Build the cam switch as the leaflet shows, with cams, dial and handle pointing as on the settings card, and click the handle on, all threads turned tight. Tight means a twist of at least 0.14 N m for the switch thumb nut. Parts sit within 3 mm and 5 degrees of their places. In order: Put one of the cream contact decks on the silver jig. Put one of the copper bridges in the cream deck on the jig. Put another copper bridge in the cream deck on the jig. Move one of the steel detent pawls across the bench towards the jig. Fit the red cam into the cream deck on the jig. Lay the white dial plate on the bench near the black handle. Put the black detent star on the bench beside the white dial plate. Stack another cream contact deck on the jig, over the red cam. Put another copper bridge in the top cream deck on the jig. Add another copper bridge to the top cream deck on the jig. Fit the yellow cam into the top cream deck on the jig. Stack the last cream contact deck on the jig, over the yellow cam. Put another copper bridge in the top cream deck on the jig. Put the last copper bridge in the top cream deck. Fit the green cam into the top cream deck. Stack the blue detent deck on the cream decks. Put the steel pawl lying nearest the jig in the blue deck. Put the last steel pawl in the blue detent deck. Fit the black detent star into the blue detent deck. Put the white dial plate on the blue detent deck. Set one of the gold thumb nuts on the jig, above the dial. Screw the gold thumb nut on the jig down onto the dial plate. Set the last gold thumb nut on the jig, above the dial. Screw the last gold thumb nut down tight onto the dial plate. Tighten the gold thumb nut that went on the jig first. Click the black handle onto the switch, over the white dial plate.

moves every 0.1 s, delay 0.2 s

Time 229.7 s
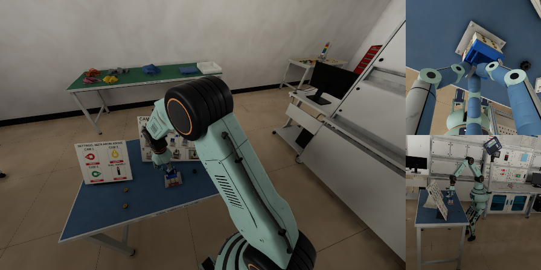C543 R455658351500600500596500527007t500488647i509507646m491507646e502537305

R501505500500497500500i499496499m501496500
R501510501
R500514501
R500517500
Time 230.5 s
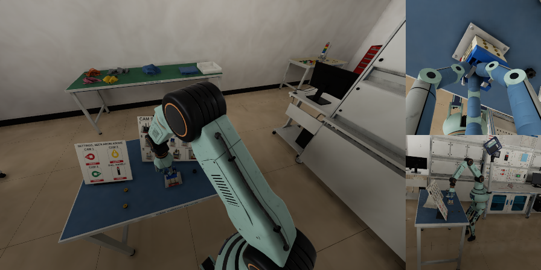C543 R456667351500600500595500530007t500487647i509506646m491506647e499541308

Rt500499500i501501500m499501500
Rt500497500i503502500m497502500
hold
hold
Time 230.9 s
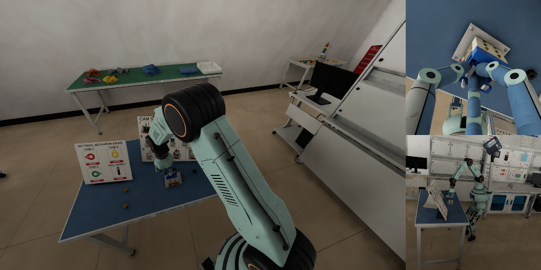C543 R456667351500600500595500530011t500485648i510508646m490507646e499541308

Rt500497500i504502501m496502501
Ri505502501m496502501
Ri505502501m495502501
Ri505502501m495502501
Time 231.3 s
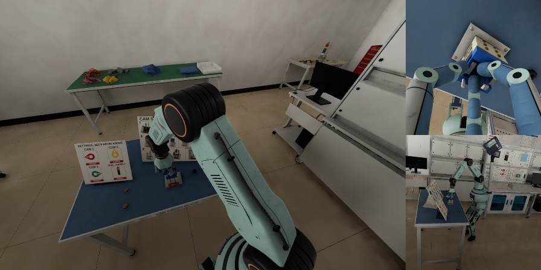C543 R456667351500600500595500530016t500482648i512509645m489509646e499541308

Ri505502501m495502501
R500499500i505502501m495502501
R500498500t500498499i507503501m493503501
R500495500t500499499i507502502m493502501
R500492500i503501501
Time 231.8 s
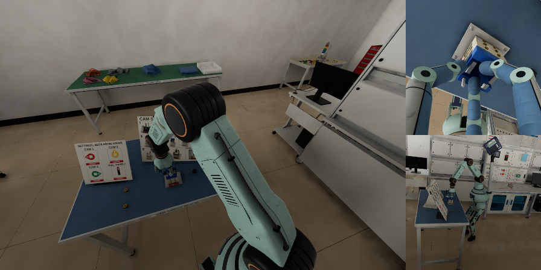C543 R456666351500600500595500530023t500481647i517511646m484510646e499541308

R500494500i498499500m499499500
R500498500i497498500m502499500
Rm503498500
hold
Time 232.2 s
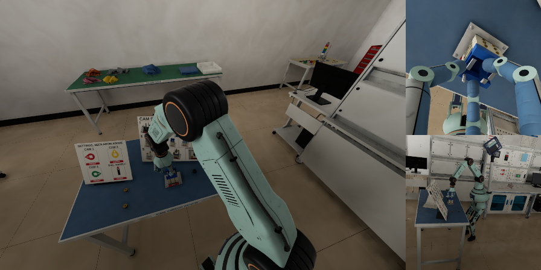C543 R456664351500600500595500530025t500481647i518510647m482510647e500540307

R500498500
R500487500
R503476501500498500500t500494500i505503500m495503500
R521478509500491500500
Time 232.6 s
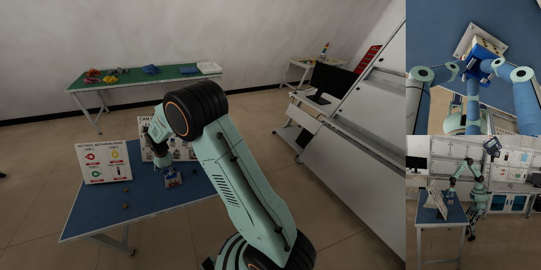C543 R456660351500600500595500530023t500480647i517510647m483509647e501539306

R540486517500484500500
R550494522500478500500
R552501523500475499500
R549514522500473499500
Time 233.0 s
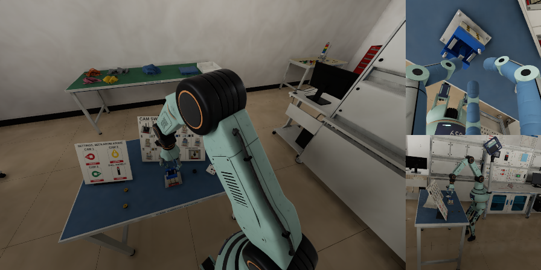C543 R473655358499600500584500554034t500475647i522512647m478512647e510533306

R543527520500472499500
R532540515500474499500
R519547509501478499500
R508541503501486500500
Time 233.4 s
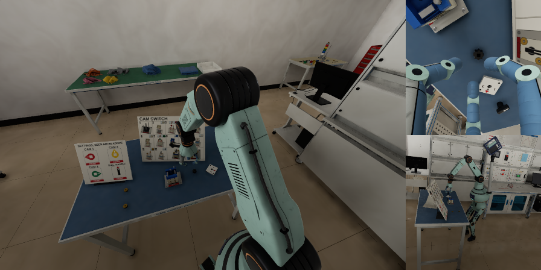C543 R488666365500600499560501580035t500475647i522513647m478512647e515537315

R502529501501493500500
R501515500501497500500
hold
R500500500500500500500
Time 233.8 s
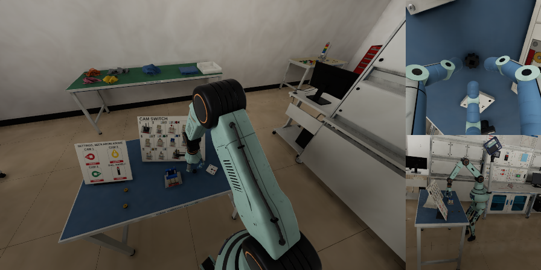C543 R491679366500600500548500588035t500475647i522513647m478512647e512544321

hold
hold
R501507499
R501513498500501500500
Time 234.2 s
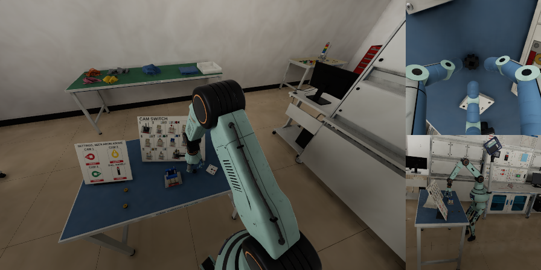C543 R491679367500600500548500588035t500475647i522513647m478512647e512545321

R501515499
R500513500
R500510500
R500506500
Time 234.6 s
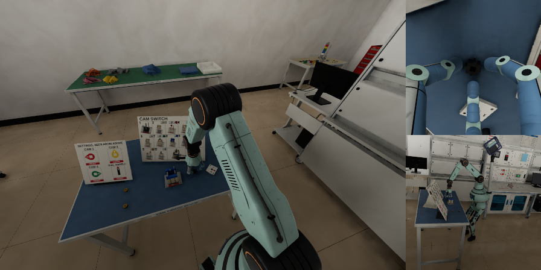C543 R491685366500600500549500587035t500475647i522513647m478512647e511548324

hold
hold
Rt500505500i495497500m505497500
hold
Rt500505500
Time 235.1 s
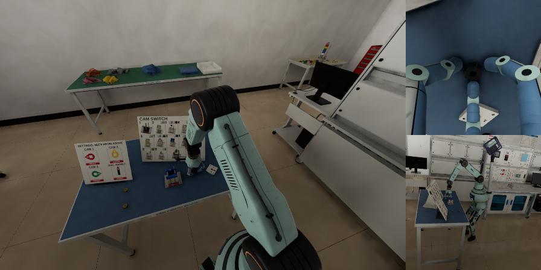C543 R491686366500600500549500587033t500475647i521512647m479512647e511549325

Rt500505500i495497500m505497500
Rt500505500i495497500m505497500
Rt500501500i497499500m502499500
Rt500503498i495497497m505497497
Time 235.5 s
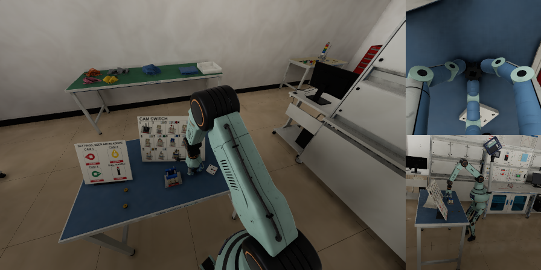C543 R491686366500600500549500587022t500481647i517509647m483509647e511549325

Rt500506497i491495495m509495495
Rt500507497i491495495
hold
Ri492496496
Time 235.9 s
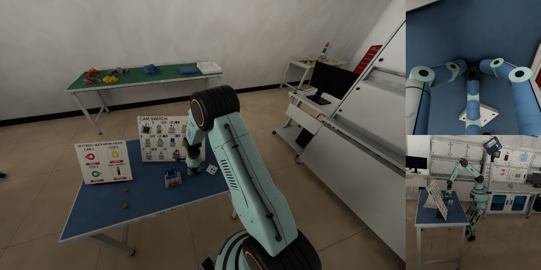C543 R491686366500600500549500587021t500481647i516509647m484509647e511549325

hold
hold
R500487500
R499473500500498500500
R497459499500493500500
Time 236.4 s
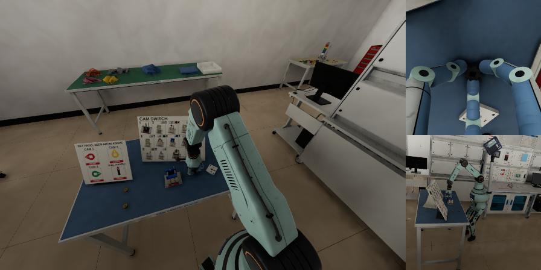C543 R491684366500600500549500587021t500481647i515509647m484509647e511548323

R494450496500489500500
R486448493500485500500
R477454490499483499500
R465467485499482499500
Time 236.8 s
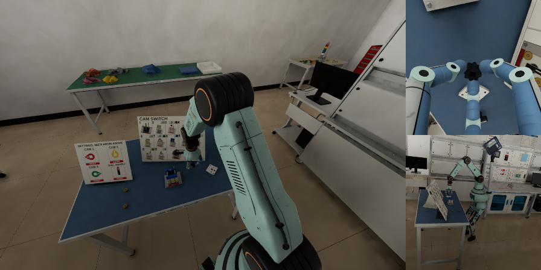C543 R487664364499600501535499594020t500481647i515509647m484509647e515536313

R455481481499482500500
R452493479499483500500
R454501480500485500500
R466508486500490500500
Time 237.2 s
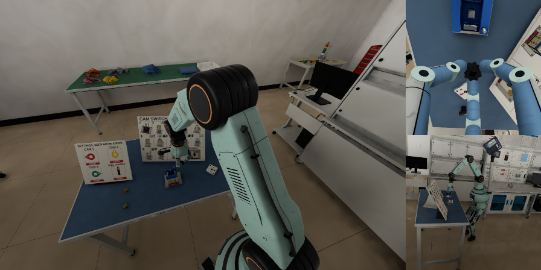C543 R470654357500600500508500600020t500481647i515509647m484509647e510533306

R479511491500495501500
R491508496500498501500
hold
hold
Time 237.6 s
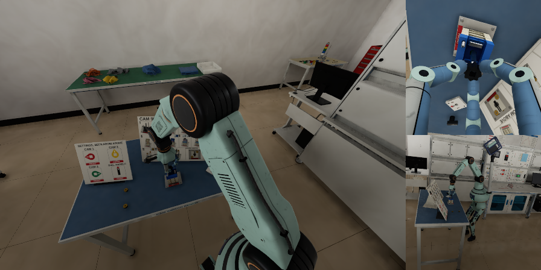C543 R459658352500600501498499600020t500481647i515509647m484509647e504536305

hold
R500501501499500500500
R500502501499499501500
R499502501499499501500
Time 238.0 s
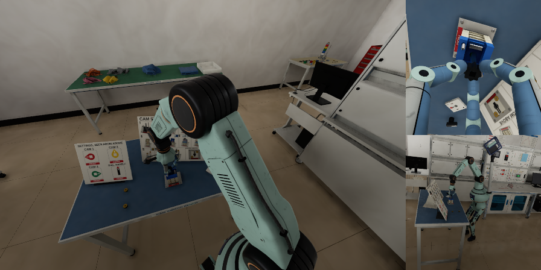C543 R459658352500600500498500600020t500481647i515509647m484509647e504536306

R500503500
R500504500i493495496m508495496
R500504500
R500504500
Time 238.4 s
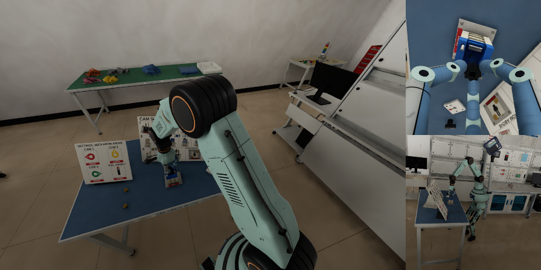C543 R459659352499600499497501600020t500481647i516509646m484509647e503537306

R500504500
R500504500
hold
hold
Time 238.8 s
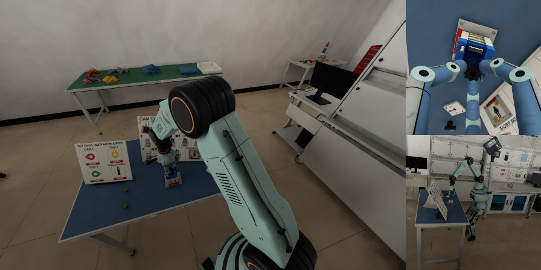C543 R459661352499600499497501600020t500481647i516508646m484509646e503538307

hold
R499508500
R499515500
R500513500
R500506500t500505498i495497498m506496497
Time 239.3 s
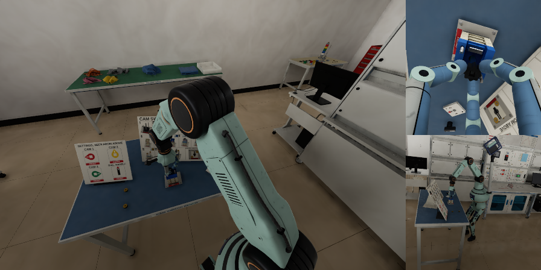C543 R459663352499600499497501600020t500481647i516508646m484509646e502540308

Rt500502499i498499499m502499499
Rt500499500i501501500m499501500
Rt500497500i503501500m497502500
Rt500496500i503502500m497502500
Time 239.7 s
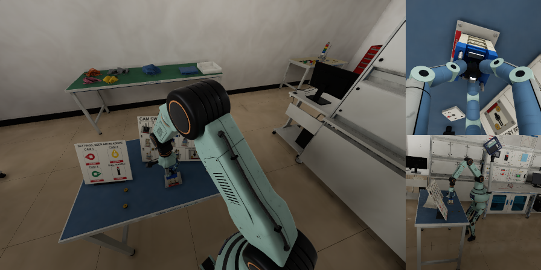C543 R459666352499600499497501600022t500481647i516509647m483509647e501540309

hold
Ri502501500m498501500
Ri501501500m499501500
Ri501501500
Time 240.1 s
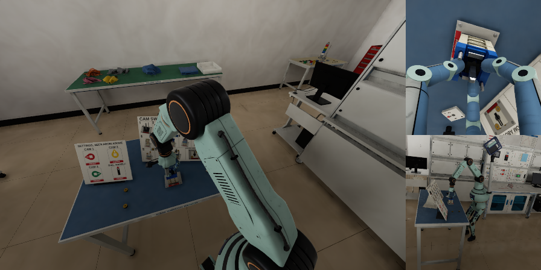C543 R459666352499600499497501600029t500477647i519511646m480511647e501540309

R500496500
R500493499
R500495499
hold
hold
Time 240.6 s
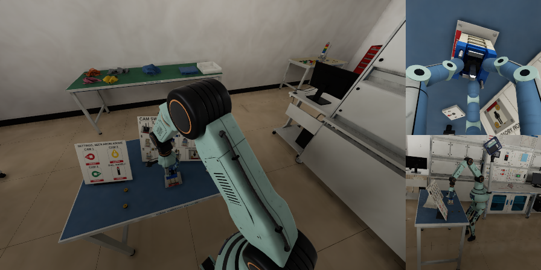C543 R459664352499600499497501600031t500477647i520512647m480511647e502539308

R501485501500501500500
R506473502500503500500t500494500i505503500m495503500
R526477507500512499500t500482500i515509500m485509500
R547487514500522499500t500475500i522513500m478513500
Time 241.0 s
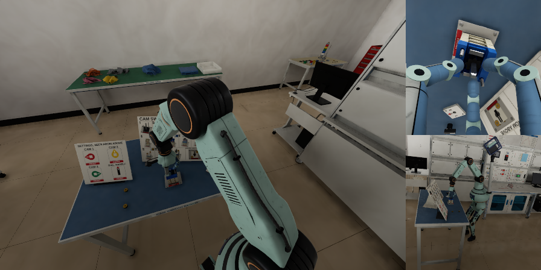C543 R460659352499600499498501600031t500477647i520512647m480512647e505536306

R558494518500530500500
R561498518500535500500i511506500
R560502518500537499500
R559505518500538499500
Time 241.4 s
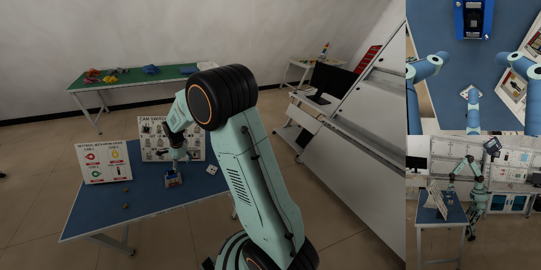C543 R480654358499600499534501594077t500453647i540523647m460523647e516530306

R558513517500538499500
R554523516500537499500
R543537513500534499500
R530546510501529499500
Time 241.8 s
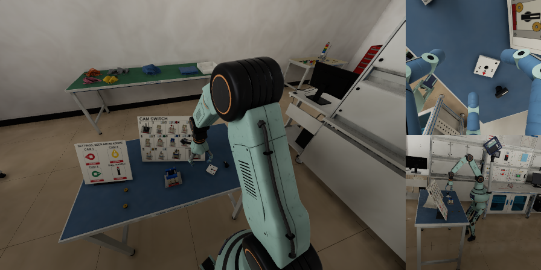C543 R505658366499600499579501561082t500451647i542524647m458525647e525531312

R516543505501519499500
R505532501501510499500
R500517500
hold
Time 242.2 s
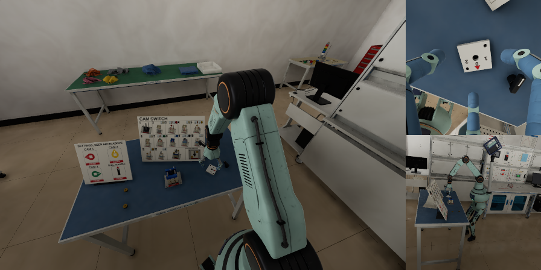C543 R517676369500600500596500528082t500451647i542524647m458525647e526541323

R500500500500500500500
hold
hold
R500509499500501500500
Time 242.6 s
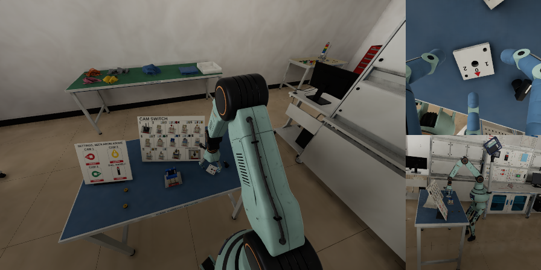C543 R517678369500600500597500526082t500451647i542524647m458525647e526542324

R500517497
R500515498500501500500
R500509500
R500505500
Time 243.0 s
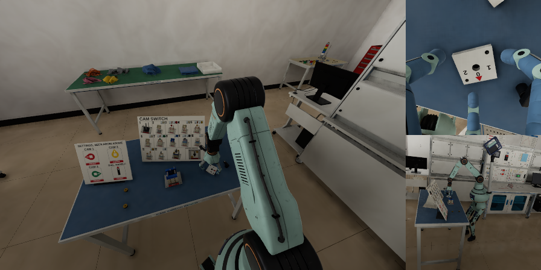C543 R517684369500600500597500524082t500451647i542524647m458525647e525545327

R500504500
hold
hold
Rt500505500i496498500m504497500
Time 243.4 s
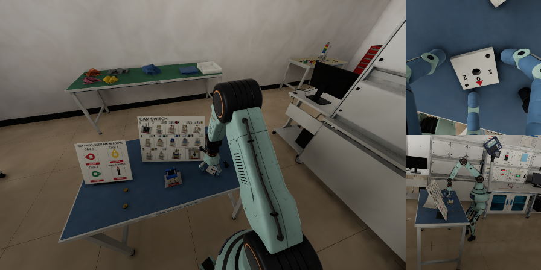C543 R517685369500600500597500524082t500451647i542524647m458525647e525546328

hold
Rt500505500i496498500
Rt500505500i495497500m504498500
Rt500505500m505498500
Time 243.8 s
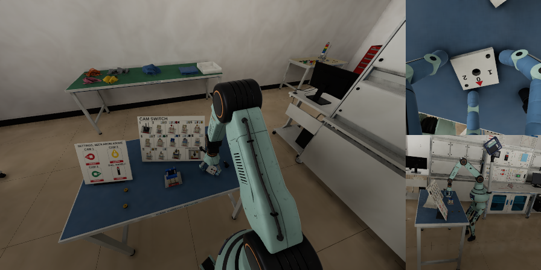C543 R517685369500600500597500524073t500456647i539522647m461522647e525546328

Rt500505500i495497500m505498500
Rt500505500i495497500m505497500
Rt500505500i495497500m504497500
Rt500501500i498499500m501499500
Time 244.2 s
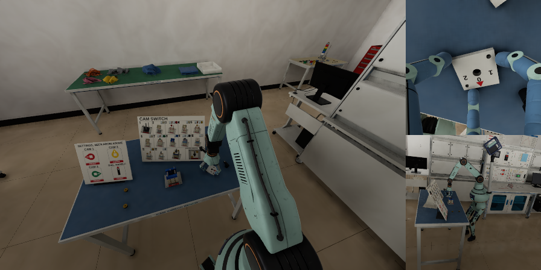C543 R517685369500600500597500524063t500461647i534520647m466520647e525546328

Rt500505499i493496498m507496498
Rt500506499i492496498m508495498
Rt500507498i492495498m509495498
Rt500507498i493495498
Rt500505499i492495498m508495498
Rt500505499i491495498m509495498
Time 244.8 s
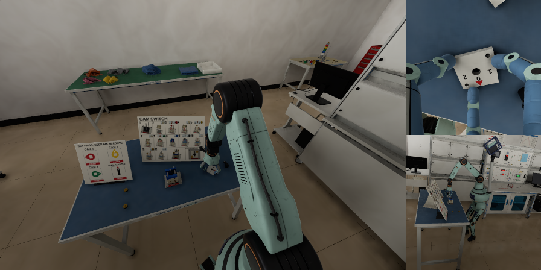C543 R517685369500600500597500524054t500466646i531517646m469518646e525546328

R500499500500499500500t500506498i490494497m510494497
R499487499500496500500t500507498i489494497m511494497
R497472499500490500500t500509498i488493496m512493496
R491460497500477500500i487493496m513493496
R484458494500465500500
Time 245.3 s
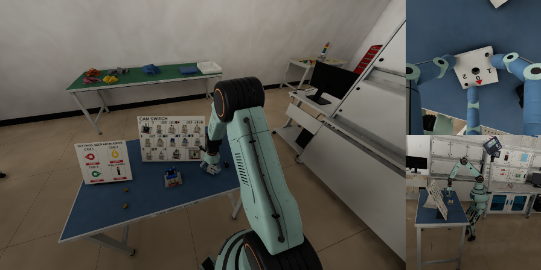C543 R516677368500600500594500535053t500465646i530517646m470518646e525542324

R477463492500459500500
R472472492499458499500
R469479491499459499500
R467484490499459500500
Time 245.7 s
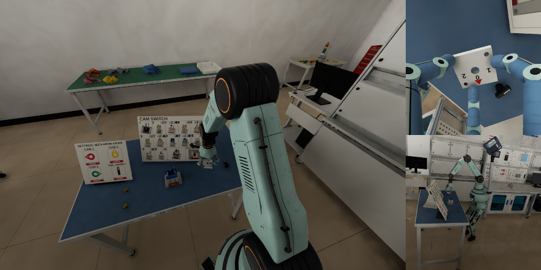C543 R507663366500600501562499578053t500465646i529517646m471518646e524533313

R467489490499459500500
R467491491500459500500
R466493490500458500500
R464495489499458500500
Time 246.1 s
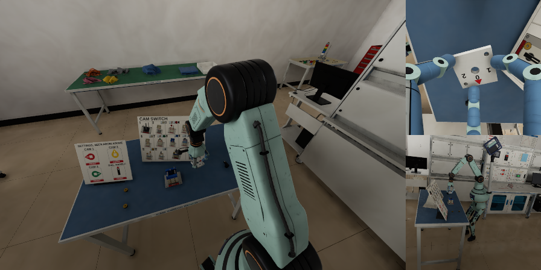C543 R493658361501600500505500600053t500465646i529517646m471518646e519531308

R464497489499460500500
R462498488500460501500
R459498488500460501500
R459500487500462500500
